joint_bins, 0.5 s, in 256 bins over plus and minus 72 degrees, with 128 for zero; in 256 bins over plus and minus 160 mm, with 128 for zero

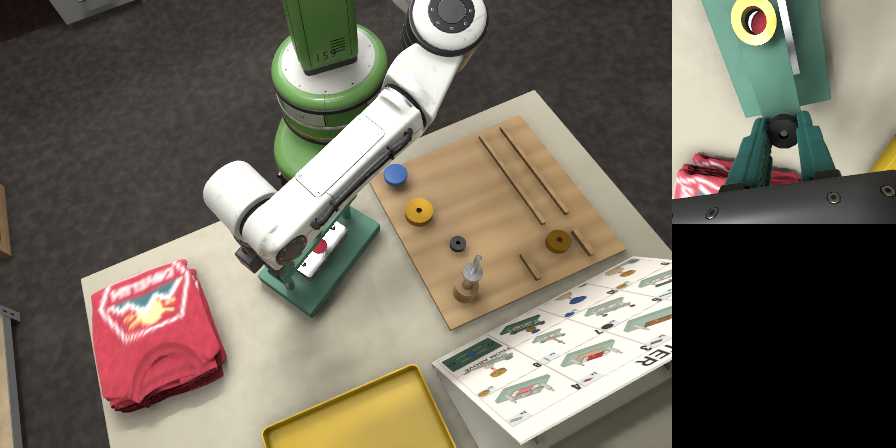R joints -10 69 92 73 -70 -82 -8, 792 -278 929, 0 0 -100, 83 56 0, 27. Torso joints 551. Base. Camera 1125 -199 1660, -46 4 -89, 28 95 -10

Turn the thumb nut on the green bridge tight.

129 133 135 128 122 133 225 47 128 128 128 128
